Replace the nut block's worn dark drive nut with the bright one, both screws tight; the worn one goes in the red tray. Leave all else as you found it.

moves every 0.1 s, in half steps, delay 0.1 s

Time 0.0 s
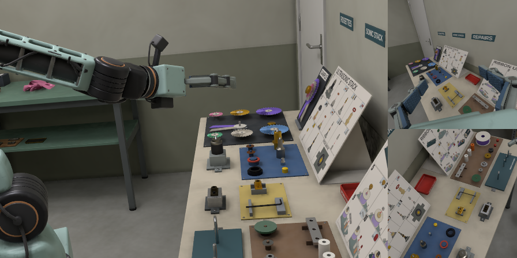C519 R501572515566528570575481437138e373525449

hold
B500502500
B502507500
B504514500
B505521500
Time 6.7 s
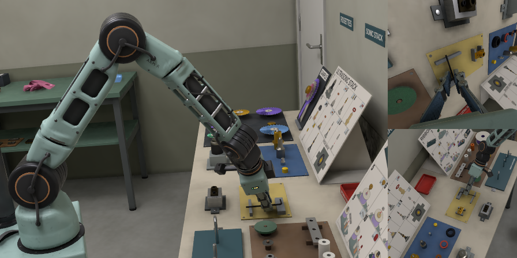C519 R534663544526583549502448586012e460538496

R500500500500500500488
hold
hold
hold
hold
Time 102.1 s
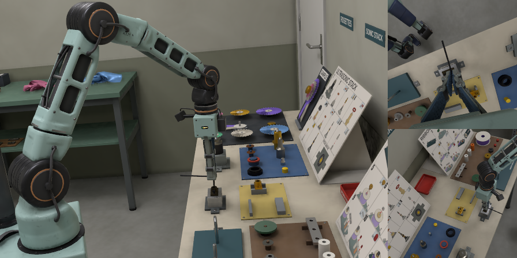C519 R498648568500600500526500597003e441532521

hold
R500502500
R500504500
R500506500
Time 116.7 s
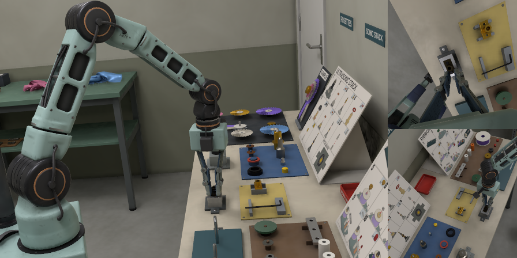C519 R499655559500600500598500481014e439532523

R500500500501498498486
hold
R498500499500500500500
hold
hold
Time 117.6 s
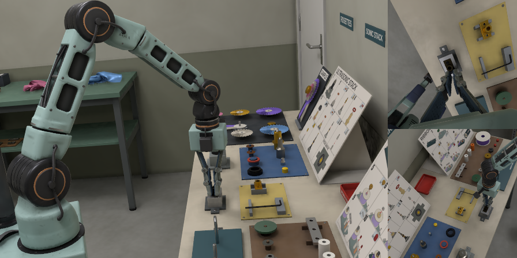C519 R499655559501600500598500481007e439531523

R502498501500472500500
R502496501500468500500
R502494501500470500500
R502482499500482500500
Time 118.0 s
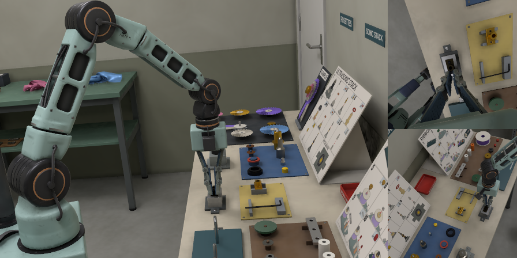C519 R499654559501600500600499500007e439531522

R506470502
R528460511500502500500
R556460521500504500500
R583478529499508502500
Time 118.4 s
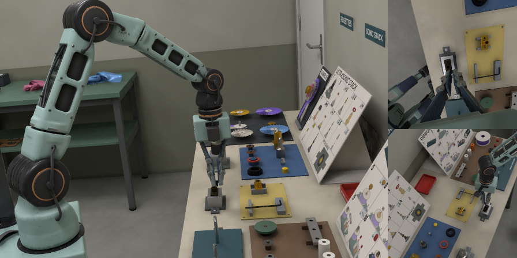C519 R503647560501600500600499504007e439531521

R600498535500512500500
R608514537500514500500
R600522537501512498500
R570534525501508498500
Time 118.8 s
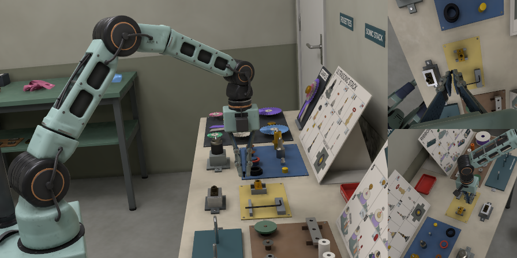C519 R527647569499600499600501495007e456545530

R536544513
R513538504503502497500
R504526501
hold
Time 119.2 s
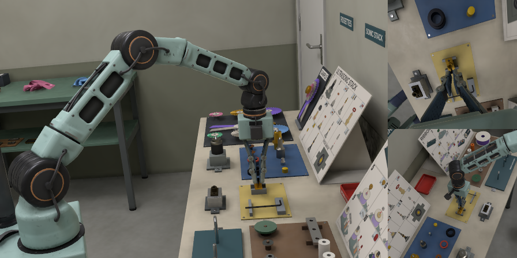C519 R532655570500600500600500493007e460551532

hold
hold
hold
R500506500
R498510499
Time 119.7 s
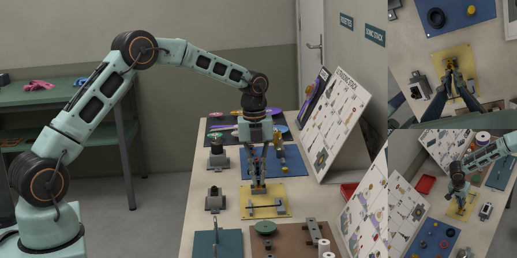C519 R532656570501600501600499493007e460551532

R498512501498500499500
R499508502
hold
hold
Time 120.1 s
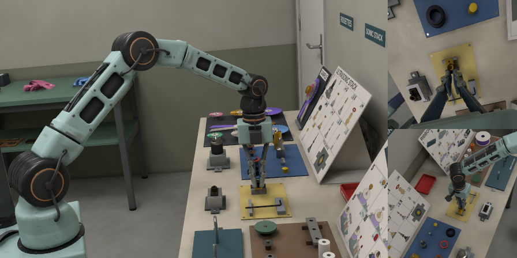C519 R531658571501600500600499493007e460551533

R500500500
hold
R500502500500500500510
R500500500500500500509
R500500500
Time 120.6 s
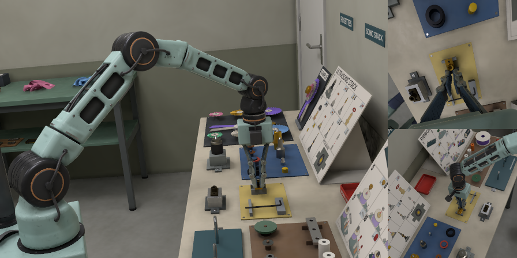C519 R531658571501600500600499493010e460552533

hold
R500496500500500500504
R500474500
R492450500e488478484
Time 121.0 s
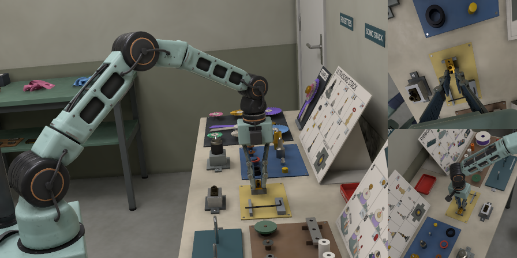C519 R531658571501600500600499493017e460551533

R456442499500504500500
R420448496500508500500
R396462498500512500500
R390478498499514502500
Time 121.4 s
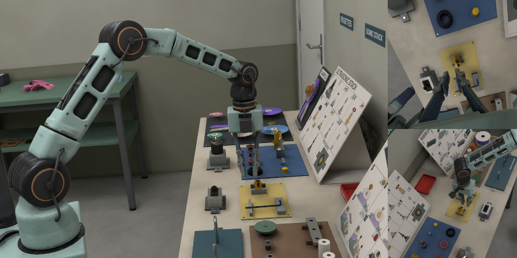C519 R522647570501600500600499490020e452542529

R400500499499512502500
R423518500499508502500
R457528497
R485530500
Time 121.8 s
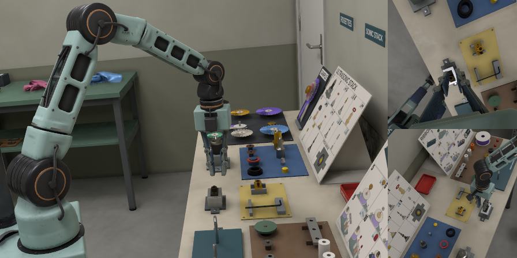C519 R500647570501600501598499481020e438532526

R500520500
hold
hold
hold
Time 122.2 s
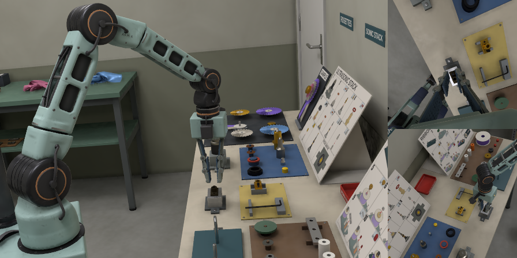C519 R500650570500600500598500481020e439533527

R500514500500500500494
R500526500
R500526500
R500516500
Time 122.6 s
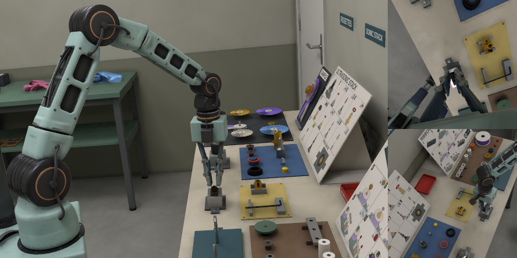C519 R500653570500600500598500481014e440534527

R500508500
hold
hold
R500498500500500500486
